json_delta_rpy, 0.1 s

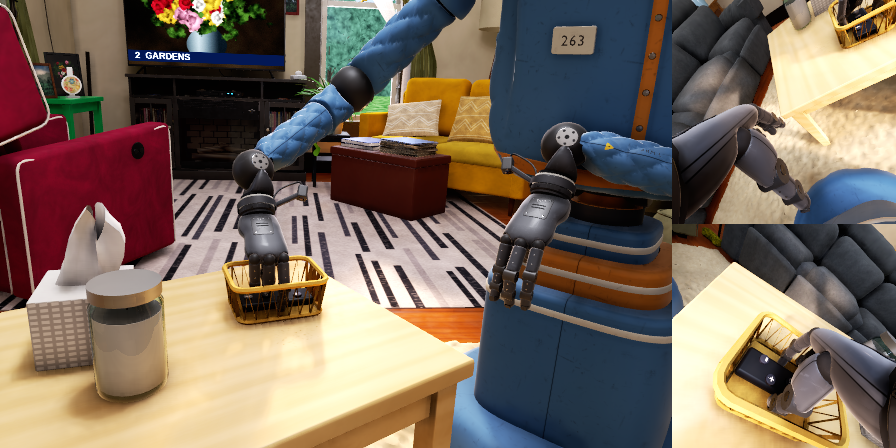R 498 -372 21, 0 1 -100, 55 83 1, 29, tips 16 14 123, 26 74 125, 6 45 63, -14 43 57. L 279 -50 79, -12 0 -99, -99 0 12, 96, tips 17 13 122, 29 -106 123, 6 -107 125, -18 -107 121. Camera 1032 199 368, -74 -61 -27, -64 76 3

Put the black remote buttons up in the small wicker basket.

{"right": {"grip": 0.36, "thumb": {"thumb_x": 0.0, "thumb_y": -1.1, "thumb_z": 0.0}, "index": {"index_x": 0.1, "index_y": 1.0, "index_z": 0.0}}}
